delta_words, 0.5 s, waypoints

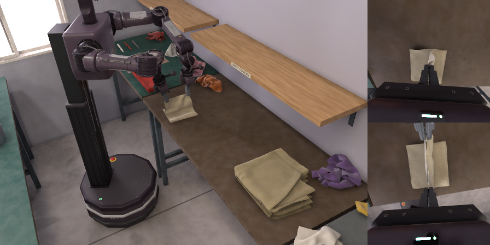R -170 1068 1669, 19 98 5, 37 -2 -93, 2. L -48 1061 1712, -4 100 -4, 37 -2 -93, 2. Base. Camera 1176, -4 59 80, 100 7 0

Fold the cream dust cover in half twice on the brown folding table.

R right 1 up 5 near 4 tipaway 1 open 3 L right 1 up 3 near 3 tipaway 1 open 3 B500500500
